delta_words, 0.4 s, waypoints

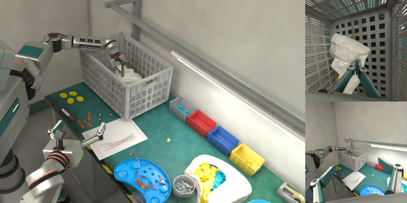R -174 736 714, 20 13 97, 97 -20 -17, 144. L -92 1179 1621, 30 95 12, -87 32 -38, 0. Camera 1346, 6 65 76, 100 -9 0

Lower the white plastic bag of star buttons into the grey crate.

R right 0 open 1 L left 1 down 4 tipnear 1 tipleft 1 close 1
